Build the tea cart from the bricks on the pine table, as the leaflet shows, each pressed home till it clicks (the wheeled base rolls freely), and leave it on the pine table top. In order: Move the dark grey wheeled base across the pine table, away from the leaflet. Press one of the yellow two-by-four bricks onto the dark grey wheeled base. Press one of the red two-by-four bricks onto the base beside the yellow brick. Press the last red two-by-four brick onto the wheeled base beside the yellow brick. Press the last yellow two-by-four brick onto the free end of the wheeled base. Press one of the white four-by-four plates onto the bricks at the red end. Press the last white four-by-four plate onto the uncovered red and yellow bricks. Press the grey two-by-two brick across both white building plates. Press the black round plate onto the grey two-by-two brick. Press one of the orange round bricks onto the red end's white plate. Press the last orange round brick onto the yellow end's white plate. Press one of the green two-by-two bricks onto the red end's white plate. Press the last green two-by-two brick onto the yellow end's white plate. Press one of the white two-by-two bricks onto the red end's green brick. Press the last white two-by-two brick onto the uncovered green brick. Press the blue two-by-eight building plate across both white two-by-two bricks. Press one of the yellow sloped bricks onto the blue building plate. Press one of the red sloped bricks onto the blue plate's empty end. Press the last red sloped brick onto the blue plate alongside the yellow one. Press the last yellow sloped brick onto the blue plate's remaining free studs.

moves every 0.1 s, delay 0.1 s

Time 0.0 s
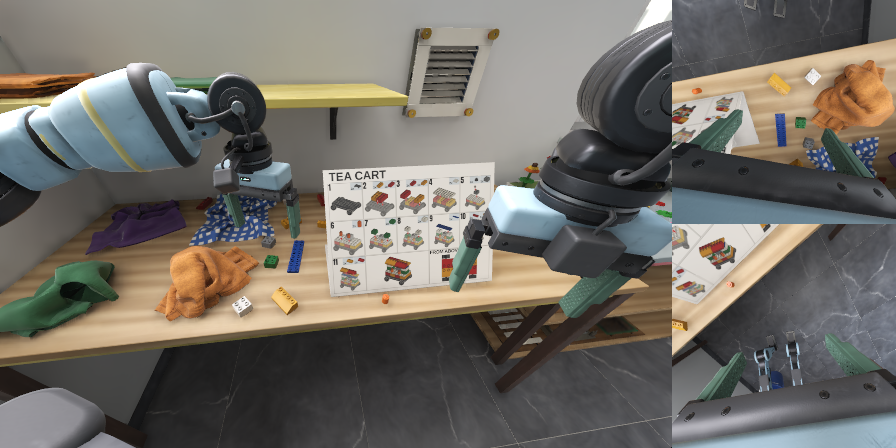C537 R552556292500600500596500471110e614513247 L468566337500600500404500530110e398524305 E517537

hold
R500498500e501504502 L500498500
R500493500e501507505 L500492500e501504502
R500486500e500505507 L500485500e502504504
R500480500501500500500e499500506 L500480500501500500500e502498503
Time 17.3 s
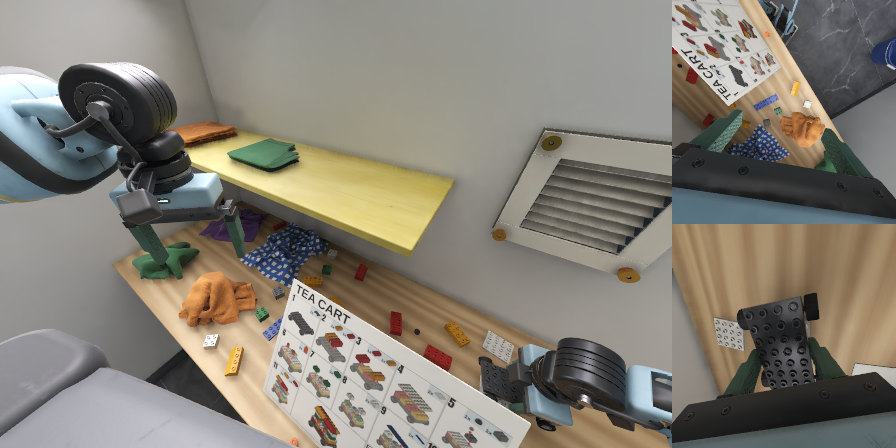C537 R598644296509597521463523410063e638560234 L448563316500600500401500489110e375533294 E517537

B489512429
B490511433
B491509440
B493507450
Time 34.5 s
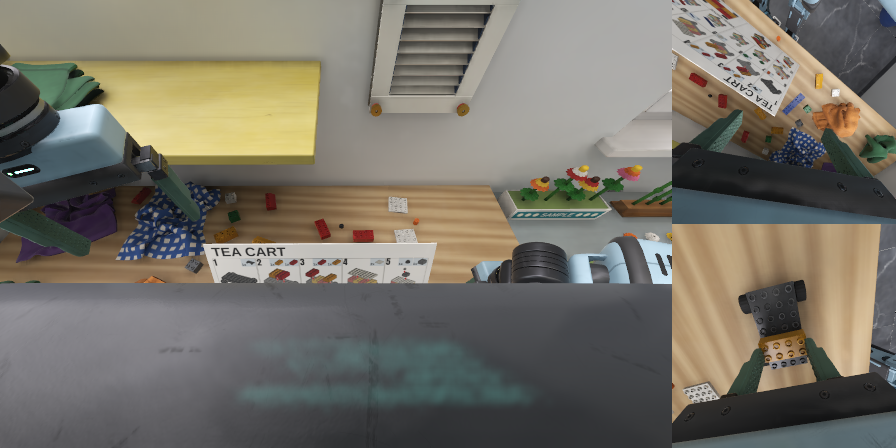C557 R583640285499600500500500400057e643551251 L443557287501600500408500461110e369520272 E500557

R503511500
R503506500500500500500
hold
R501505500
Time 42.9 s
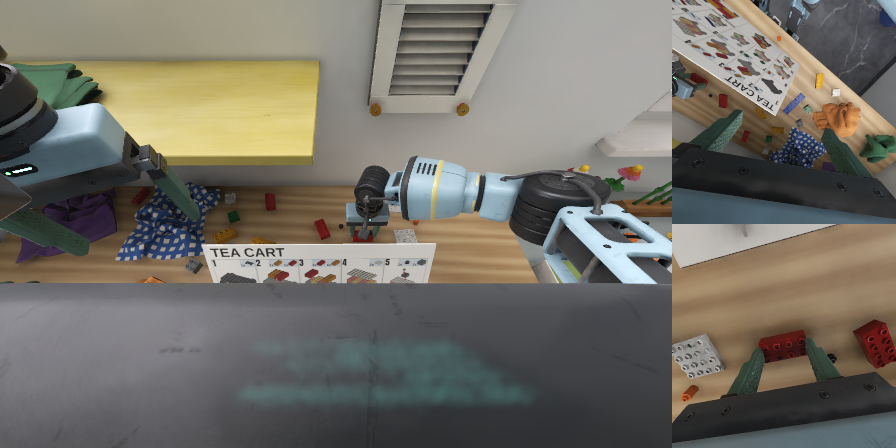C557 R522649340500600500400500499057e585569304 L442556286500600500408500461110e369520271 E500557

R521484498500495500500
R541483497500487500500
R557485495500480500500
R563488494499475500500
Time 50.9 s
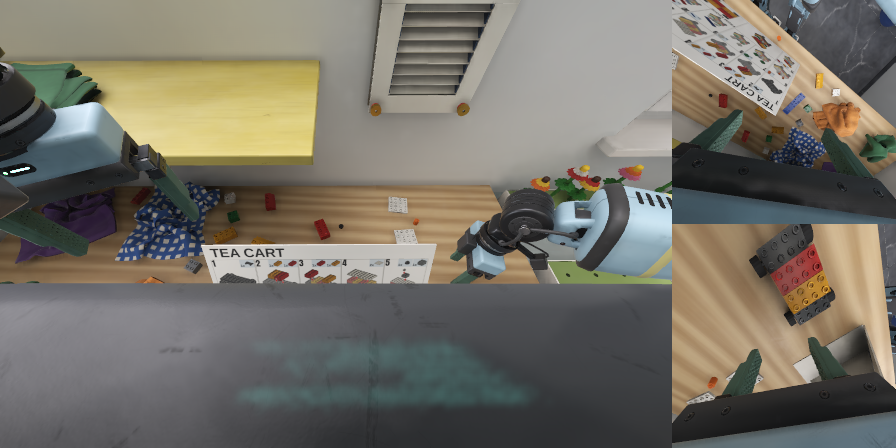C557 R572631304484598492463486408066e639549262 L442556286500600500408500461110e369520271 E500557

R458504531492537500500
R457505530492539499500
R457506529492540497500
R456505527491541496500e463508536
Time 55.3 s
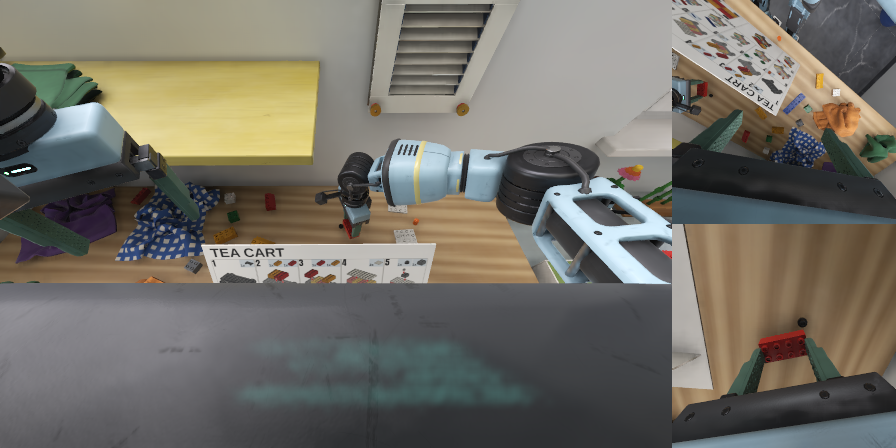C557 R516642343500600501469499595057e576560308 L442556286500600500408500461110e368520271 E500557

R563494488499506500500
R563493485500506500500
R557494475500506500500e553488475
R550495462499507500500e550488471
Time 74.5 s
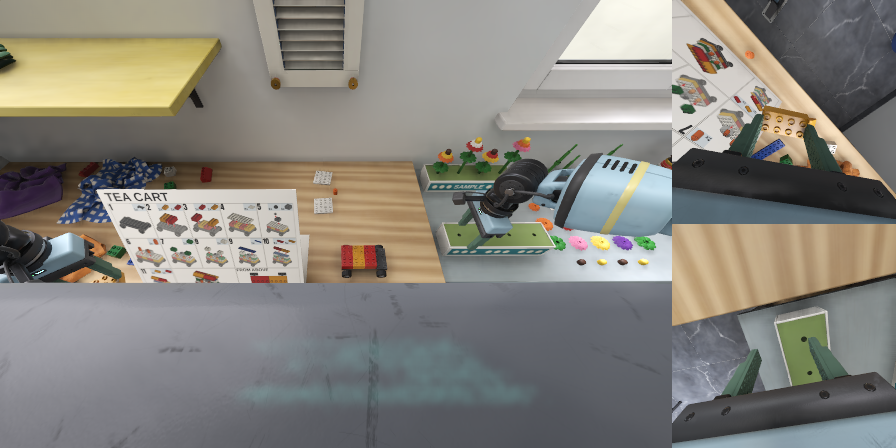C557 R593636331500600500500500600067e633549273 L377615291500600501417500444057e355528223 E500557

L560481511500490500500
L563484512500490500500
L563487512500490499500
L564487513500490499500
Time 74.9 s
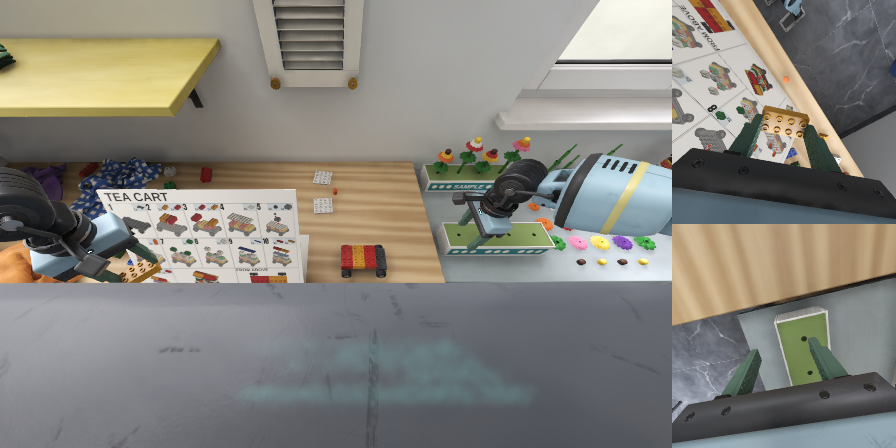C557 R593636331500600500500500600067e633549273 L403607295500600501426500433057e354539233 E500557

L565487513500490500500e520550565
L565486513500490500500
L565486512500490499500e537529570
L565487511499490499500e541508569
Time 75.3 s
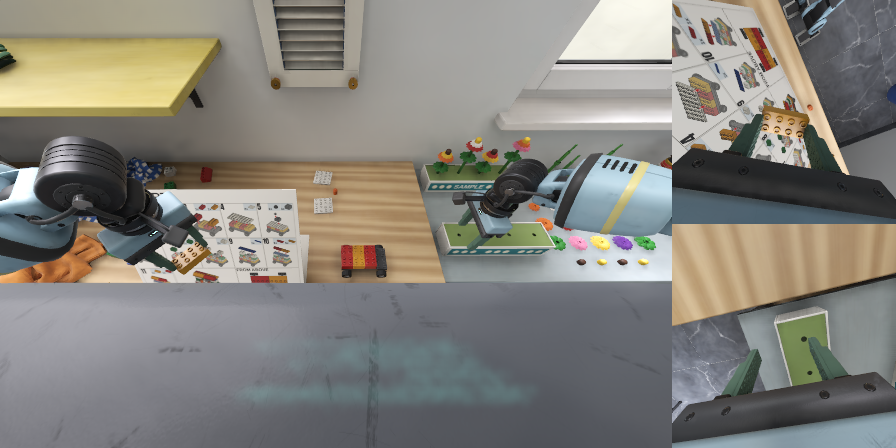C557 R593636331500600500500500600067e633549273 L431601300500600501436501423057e362560260 E500557

L565486512499490499500e544488566
L565485512500490499500e547474561
L565487512500490499500e550470555
L565487512500490499500e555472547
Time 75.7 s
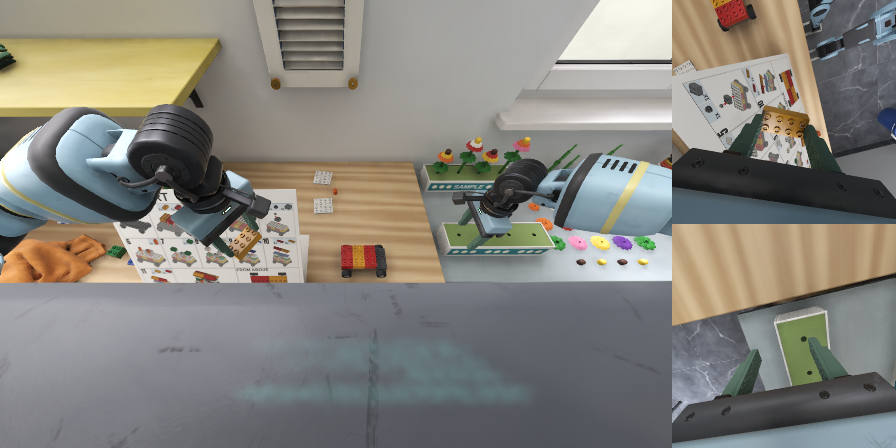C557 R593636331500600500500500600067e633549273 L458595305500600500448500415057e381557288 E500557

L565486512500491499500e560481540
L564485512500491499500e561485532
L565487512500490499500e562479526
L565489513501490499500e561479519
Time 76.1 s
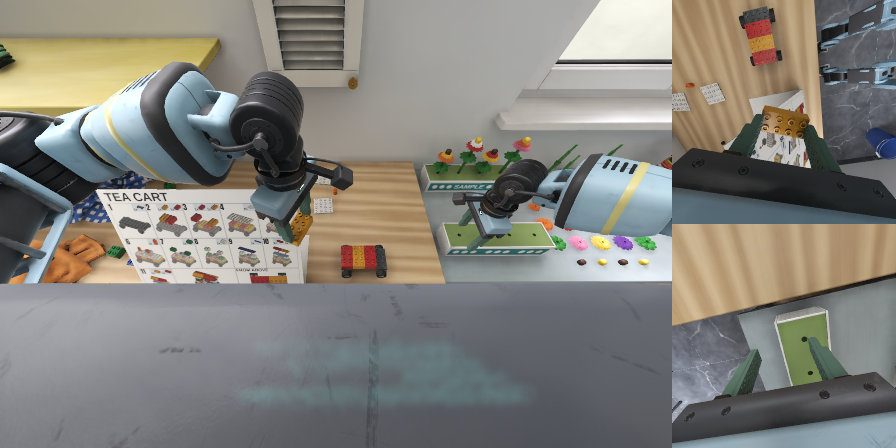C557 R593636330500600500500500600067e633549273 L482590309500600499459499409057e406548306 E500557

L562504512500490499500
L557522511500490499500
L547540509500491499500
L538552508501491499500
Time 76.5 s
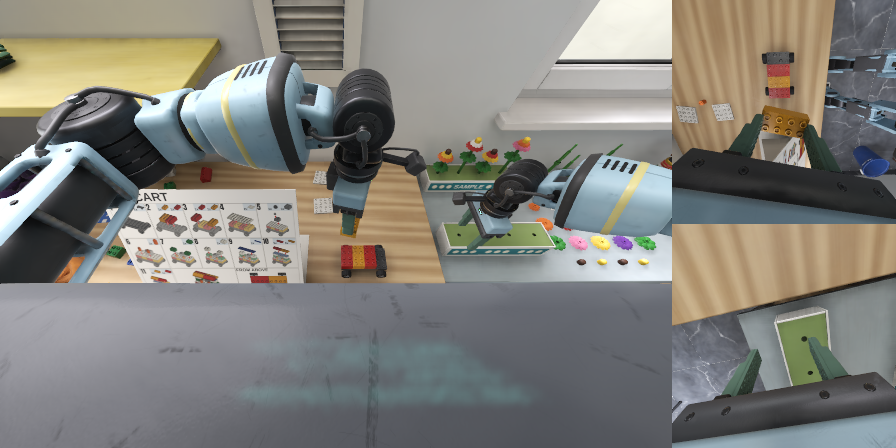C557 R593636331500600500500500600067e633549273 L511593315500600500475500403057e432544312 E500557

L532559507501490499500
L530560506500490499500
L528561505500491499500
L526556505501491499500
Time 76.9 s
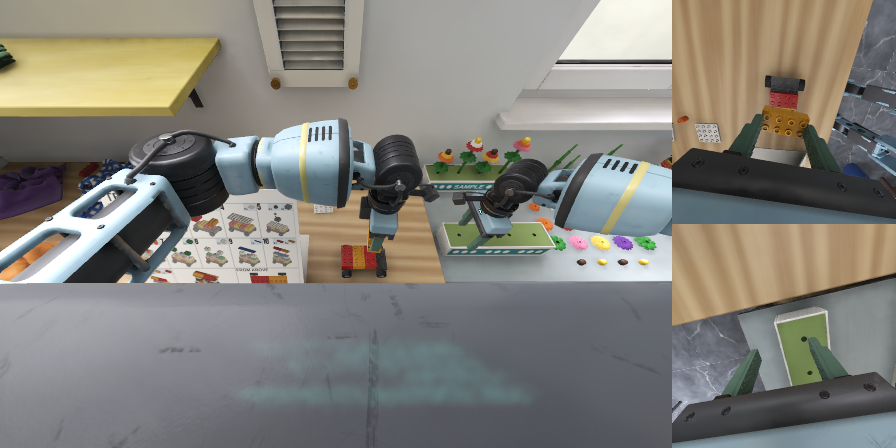C557 R593636331500600500500500600067e633549273 L526618317500600499489499401057e447556310 E500557

L519543504501492499500
L512528502500494499500
L505514501500497499500
hold
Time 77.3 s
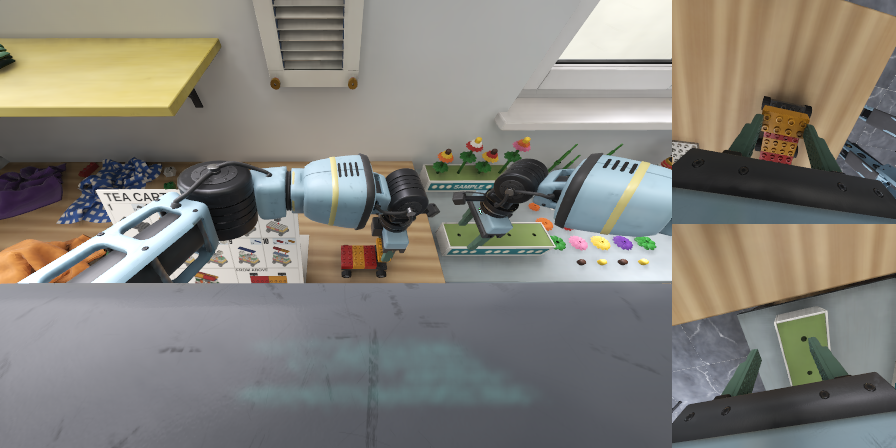C557 R593636331500600500500500600067e633549273 L533633319500600500500500400057e457566306 E500557

hold
hold
hold
hold
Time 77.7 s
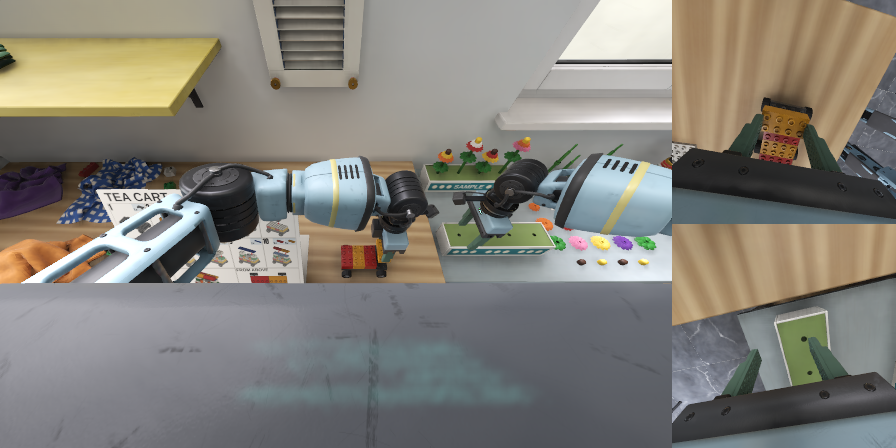C557 R593636331499600500500500600067e633549273 L533634319501600500500500400057e457567305 E500557

hold
hold
hold
L500503498
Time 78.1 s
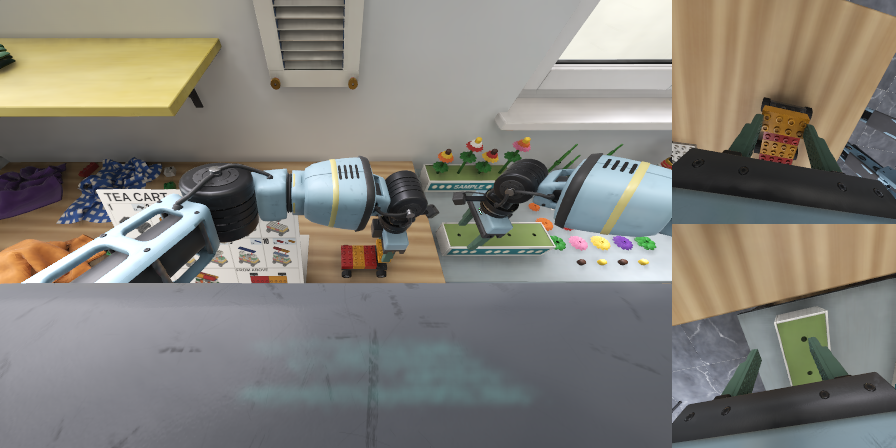C557 R593636331499600500500500600067e633549273 L533634319501600500500500400057e457567305 E500557

L499507496500501501500
L499512496
L500514498
L500511499
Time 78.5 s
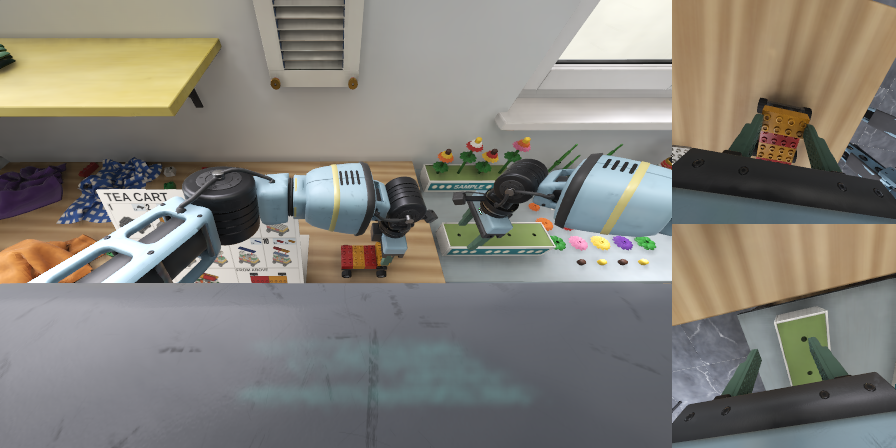C557 R593636331499600500500500600067e633549273 L533637317500600500499500400057e458568305 E500557

L499507500
L499504501
L499505500
L500506500
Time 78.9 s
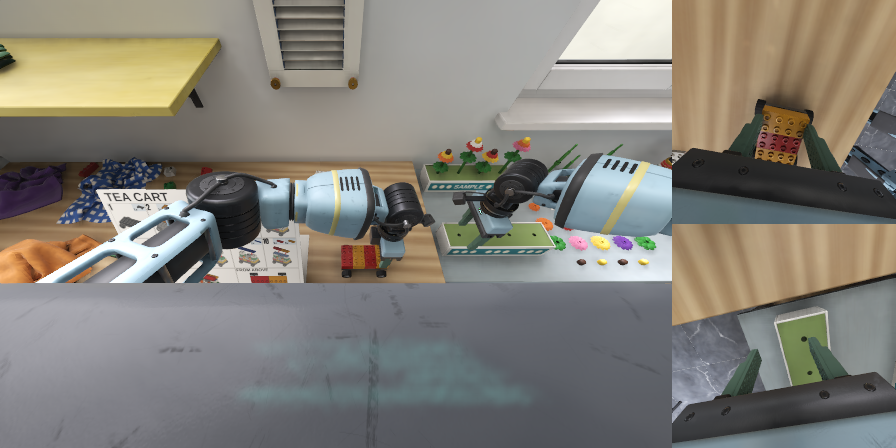C557 R593636331500600500500500600067e633549273 L533640317500600500499500400057e458570304 E500557

L500508500
L499511500
L498513500499500501500
hold
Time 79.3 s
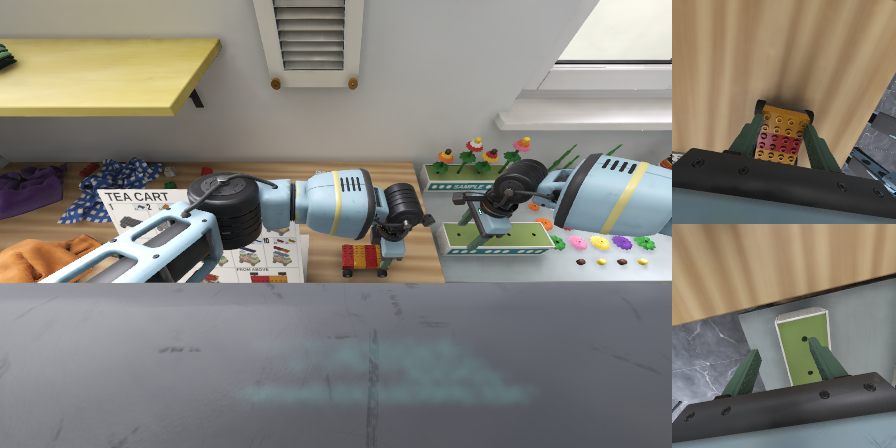C557 R593636331500600500500500600067e633549273 L533641318501600500499500400057e458570304 E500557

hold
L497506500
L497503500
L498502500
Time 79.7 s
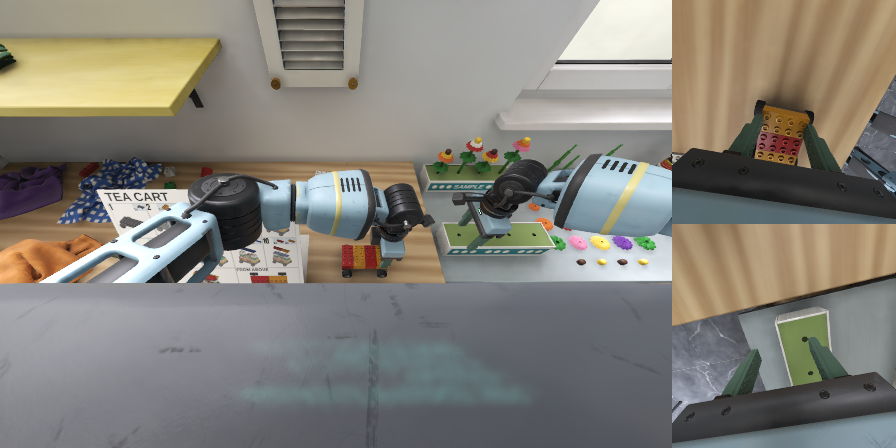C557 R593636331500600500500500600067e633549273 L533641317500600500499500400057e458570304 E500557

hold
hold
hold
L500500500500500500500
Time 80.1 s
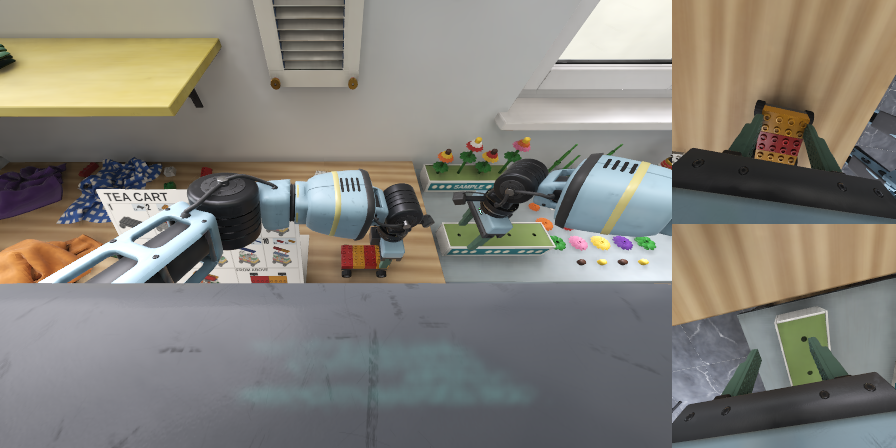C557 R593636331500600500500500600067e633549273 L533641317500600500499500400057e458570304 E500557

hold
hold
hold
R500500500500500500495 L500500500500500500510
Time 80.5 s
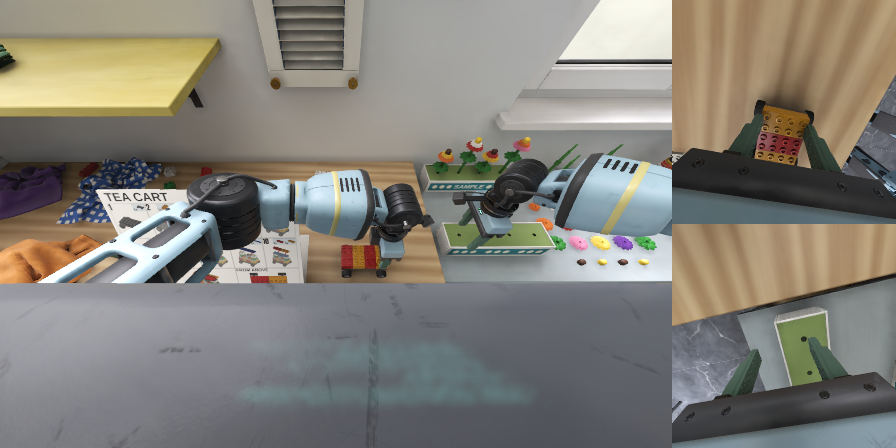C557 R593636331499600500500500600067e633549273 L533641317500600500499500400057e458570304 E500557

hold
hold
hold
R500501500500499500500
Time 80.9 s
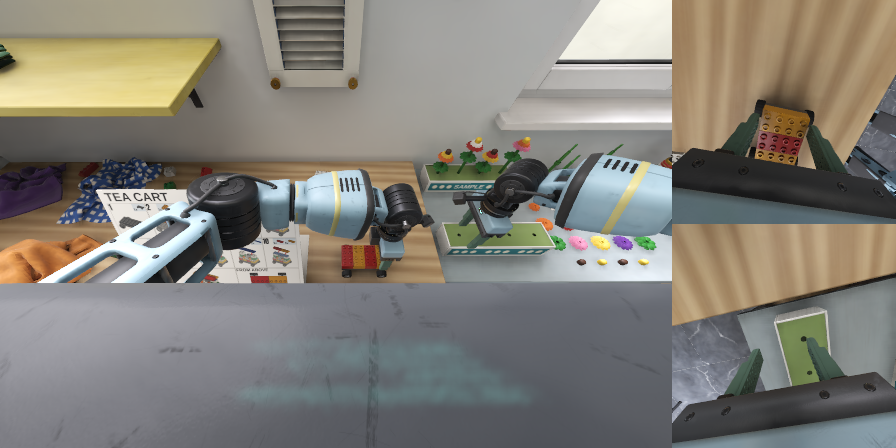C557 R593636331499600500500500600062e633549273 L533641317500600500499500400067e458570304 E500557

R496501501500490500500 L499495499
R491502502500477500500 L497488498
R483502505500465500500 L488479491500500501500
R477503507500457500500 L477473482
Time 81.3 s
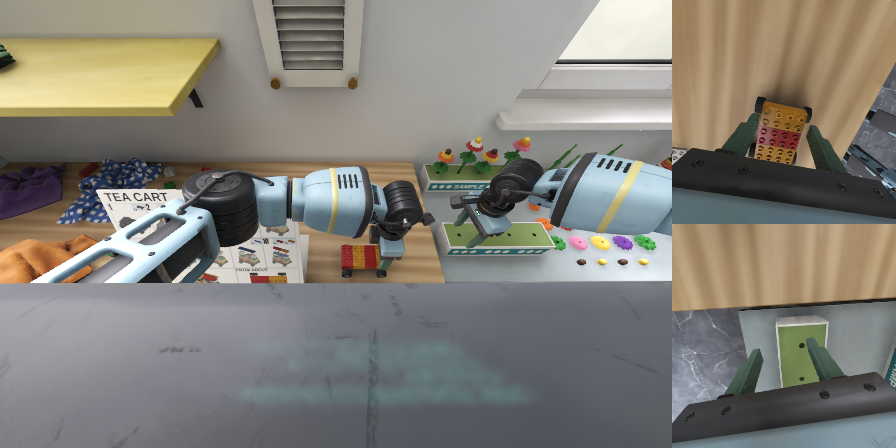C557 R590637331499600500477500597062e632549274 L532638316500600500499500400067e457569305 E500557

R472504509500452500500e484501521 L468472475499500501500
R470505509500451500500e482500522 L463474472498499501500
R469504509500451500500 L459478471498499501500
R470504509500452500500 L456482472497499501500
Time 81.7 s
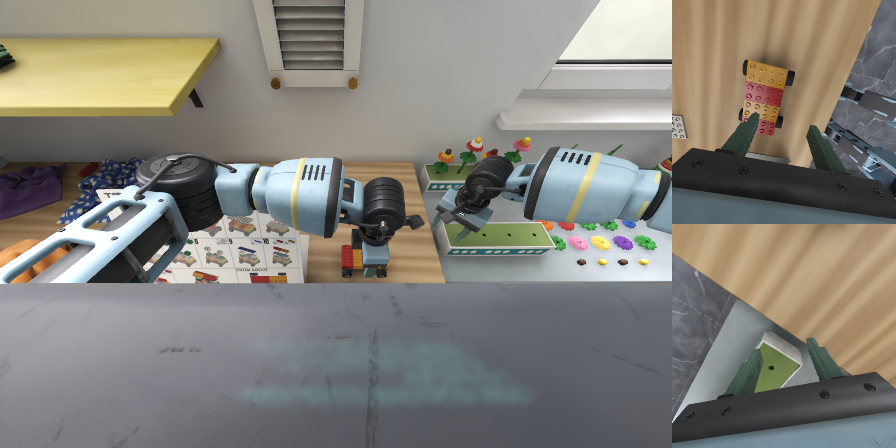C557 R578638335500600500420500560062e626550282 L518626306499600499499499400067e443564308 E500557

R470505509500451500500 L453488473496499501500
R470505509501451500500 L450492476496499501500
R470504509501451500500e479501518 L449495479496499501500
R470504509500451500500e477500518 L447497481495499501500
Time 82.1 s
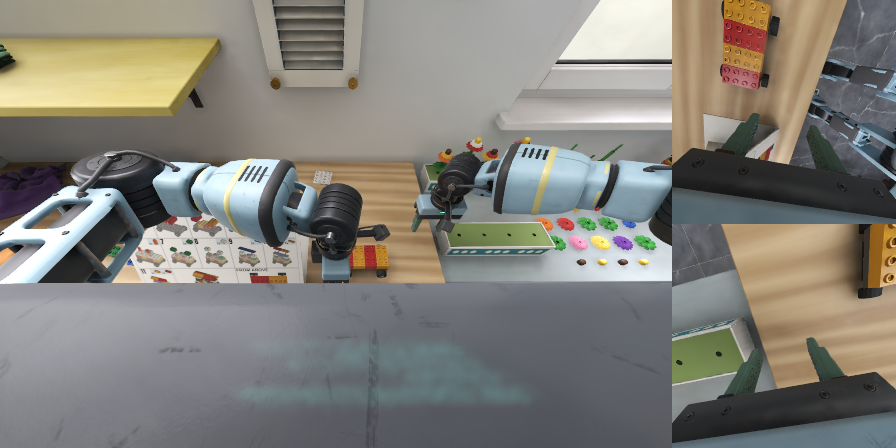C557 R565640339500600500400500492062e617552291 L497621295498600495501495400067e424562308 E500557

R470504509500451500500e476501517 L446500484495499502500
R471505509500452500500e476503515 L446501486496499502500
R471505509500451501500e476504514 L446503488496499502500
R472504508500452501500e477504512 L447504490496500502500
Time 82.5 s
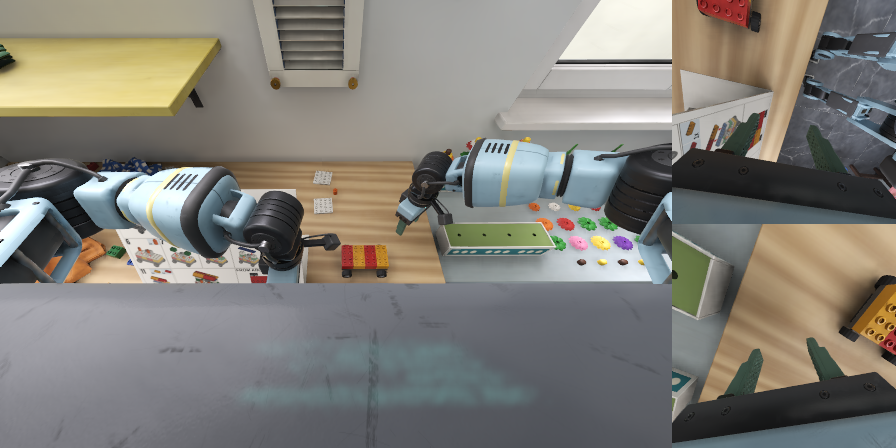C557 R553642343500600500431500428062e607552298 L475621289497599489502489401067e402561302 E500557

R478503506500457500500e481503510 L446504492496500502500
R485502505500465500500e487502506 L445504493496500502500
R493501503500479500500e494501503 L446505494496499502500
R498500501501492500500e498499500 L447504495497500501500
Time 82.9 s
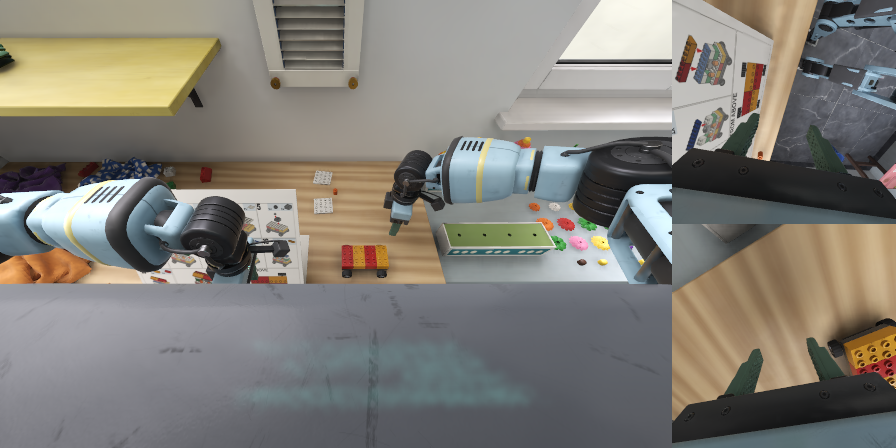C557 R544643345500600500482500402062e599554302 L451622285494598483503483401067e381558287 E500557

L446505495498500501500
L445504494498500502500
L445504493
L446503494500501501500
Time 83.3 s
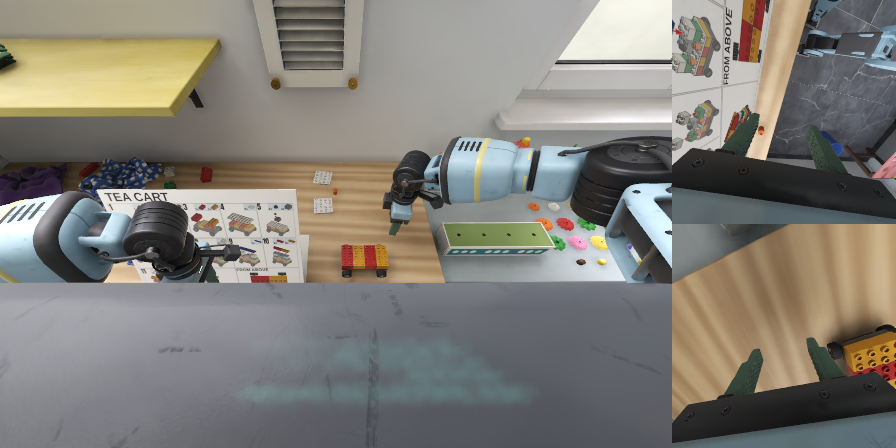C557 R544644346500600500485500401062e598554303 L428625284493598480503480402067e364553268 E500557

L447503494
L447502493501501500500
L447500491502501499500
L448499489504501499500
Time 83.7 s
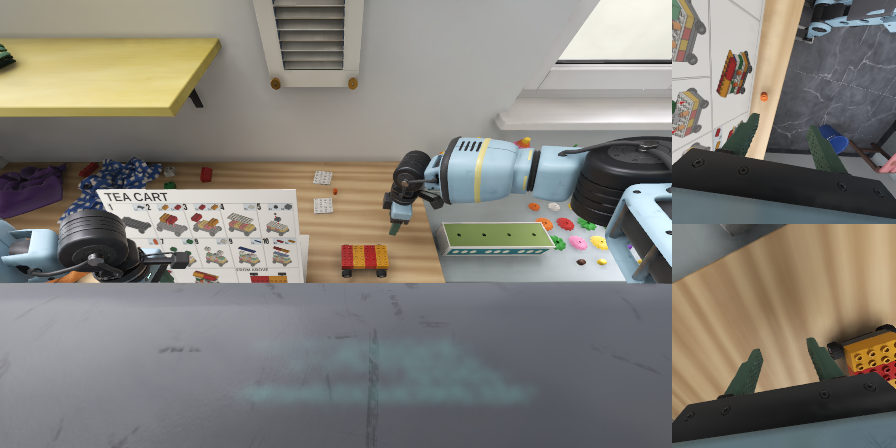C557 R544644346500600500485500401062e598554303 L407626281493598481502481402067e355547244 E500557

L447498488506501498500
L448497487507502498500e503486442
L451496487509501497500e507488440
L455496487511501496500
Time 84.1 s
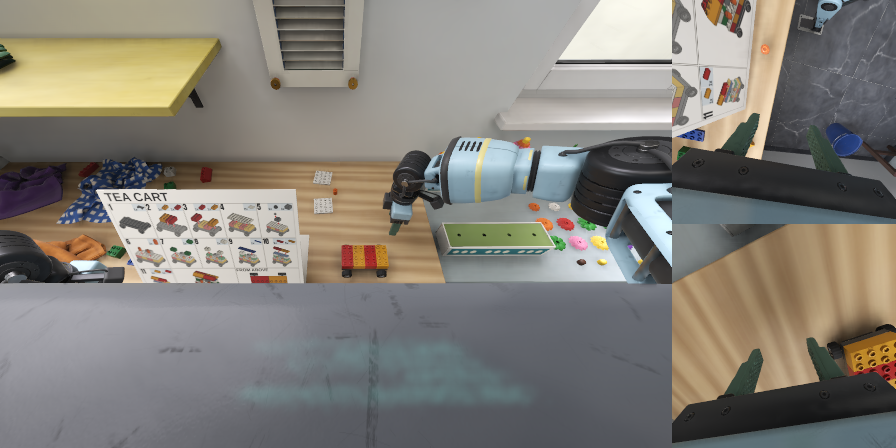C557 R544644345500600500485500401062e598554303 L382625275496599490500490401067e354539219 E500557

L469500490508501497500
L485508495503500499500
L496508500501500500500
hold
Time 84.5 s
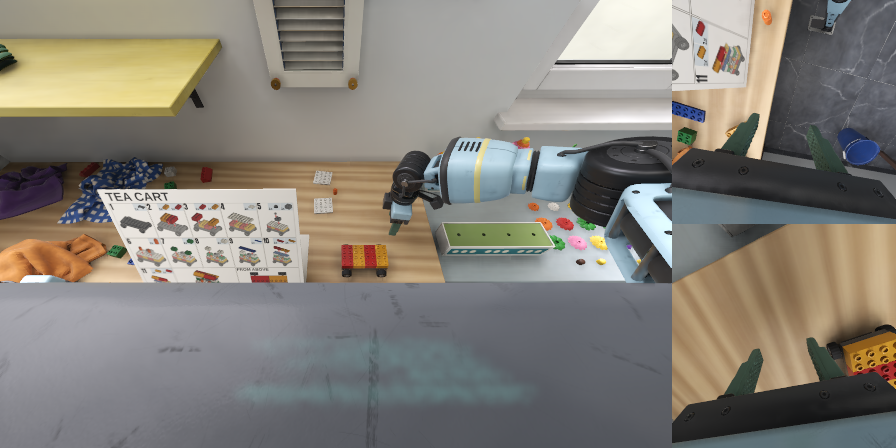C557 R544644346500600500485500401062e598554303 L371626273500600500499500400067e357536205 E500557

hold
R500499500
hold
hold
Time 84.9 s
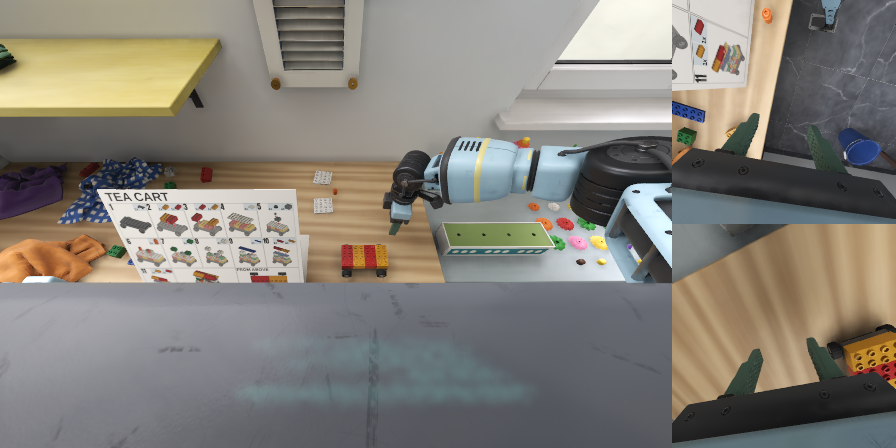C557 R544644346500600500485500401062e598554303 L371626273500600500499500400067e357536205 E500557

B502501500
B508506500
B518513500
B529520500
